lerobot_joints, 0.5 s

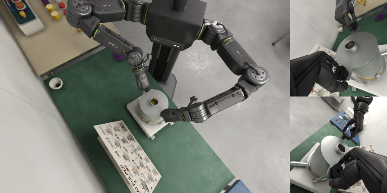R joints 120 40 -120 134 67 -44 60, 405 -46 1026, -1 -1 -100, 71 70 -2, 25, tips 11 12 104, 12 63 105, 5 37 53, -9 36 47, -18 35 43. L joints 101 45 -104 95 120 -54 -41, 524 116 1029, -1 1 -100, -17 99 1, 26, tips 12 -14 105, 12 -67 106, 5 -38 53, -9 -36 47, -19 -35 43. Torso joints 737. Base. Camera 775 11 1844, -36 -4 -93, -30 95 7
{"right_j1.pos": 119.9, "right_j2.pos": 40.5, "right_j3.pos": -120.0, "right_j4.pos": 133.9, "right_j5.pos": 66.9, "right_j6.pos": -44.4, "right_j7.pos": 60.0, "right_grip.pos": 31, "right_thumb_x.pos": 11.3, "right_thumb_y.pos": 12.5, "right_thumb_z.pos": 104.5, "right_index_x.pos": 11.7, "right_index_y.pos": 63.3, "right_index_z.pos": 105.3, "right_middle_x.pos": 5.4, "right_middle_y.pos": 37.5, "right_middle_z.pos": 52.8, "right_ring_x.pos": -8.6, "right_ring_y.pos": 35.9, "right_ring_z.pos": 46.9, "right_little_x.pos": -18.3, "right_little_y.pos": 35.2, "right_little_z.pos": 42.5, "left_j1.pos": 101.0, "left_j2.pos": 45.3, "left_j3.pos": -103.5, "left_j4.pos": 94.7, "left_j5.pos": 120.4, "left_j6.pos": -54.1, "left_j7.pos": -40.9, "left_grip.pos": 33, "left_thumb_x.pos": 12.2, "left_thumb_y.pos": -13.5, "left_thumb_z.pos": 104.5, "left_index_x.pos": 11.8, "left_index_y.pos": -66.9, "left_index_z.pos": 105.8, "left_middle_x.pos": 5.5, "left_middle_y.pos": -38.1, "left_middle_z.pos": 52.7, "left_ring_x.pos": -8.8, "left_ring_y.pos": -35.9, "left_ring_z.pos": 47.0, "left_little_x.pos": -18.5, "left_little_y.pos": -35.4, "left_little_z.pos": 43.2, "t1.pos": 737.1, "forward.pos": 0.0, "left.pos": 0.0, "turn_left.pos": 0.0}

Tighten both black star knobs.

{"right_j1.pos": 104.2, "right_j2.pos": 42.5, "right_j3.pos": -105.6, "right_j4.pos": 114.0, "right_j5.pos": 121.7, "right_j6.pos": -51.1, "right_j7.pos": -42.7, "right_grip.pos": 34, "right_thumb_x.pos": 12.2, "right_thumb_y.pos": 11.8, "right_thumb_z.pos": 104.5, "right_index_x.pos": 12.7, "right_index_y.pos": 66.3, "right_index_z.pos": 105.3, "right_middle_x.pos": 5.4, "right_middle_y.pos": 36.2, "right_middle_z.pos": 62.3, "right_ring_x.pos": -8.5, "right_ring_y.pos": 34.3, "right_ring_z.pos": 53.7, "right_little_x.pos": -17.2, "right_little_y.pos": 32.1, "right_little_z.pos": 48.1, "left_j1.pos": 118.5, "left_j2.pos": 42.9, "left_j3.pos": -122.9, "left_j4.pos": 115.2, "left_j5.pos": 71.0, "left_j6.pos": -45.8, "left_j7.pos": 59.1, "left_grip.pos": 35, "left_thumb_x.pos": 12.2, "left_thumb_y.pos": -11.4, "left_thumb_z.pos": 104.6, "left_index_x.pos": 12.5, "left_index_y.pos": -66.7, "left_index_z.pos": 105.0, "left_middle_x.pos": 5.5, "left_middle_y.pos": -37.2, "left_middle_z.pos": 61.4, "left_ring_x.pos": -8.7, "left_ring_y.pos": -35.0, "left_ring_z.pos": 53.2, "left_little_x.pos": -18.2, "left_little_y.pos": -33.4, "left_little_z.pos": 47.8, "t1.pos": 737.4, "forward.pos": 0.1, "left.pos": -0.1, "turn_left.pos": 0.0}
